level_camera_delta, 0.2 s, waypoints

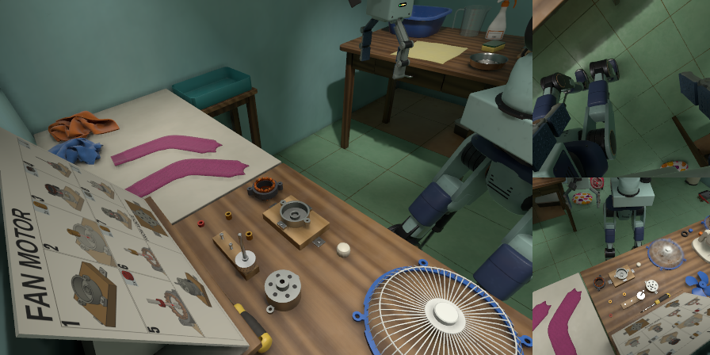R 266 302 789, 0 100 0, -29 0 96, 138. Base. Camera 1338, -6 63 78, 100 10 0

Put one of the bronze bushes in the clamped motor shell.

R500500500500500500500 B504487510
